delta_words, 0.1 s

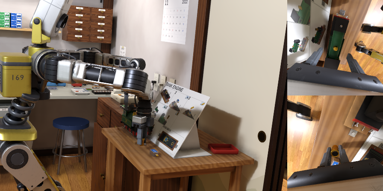R 28 496 1539, 0 100 0, 53 0 85, 23. L -16 389 1744, 0 100 0, -92 0 -39, 78. Base. Camera 537, 1 19 98, 100 -7 0

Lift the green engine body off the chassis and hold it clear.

R right 0 tipaway 0 close 23 L right 0 tipaway 0 B500500500
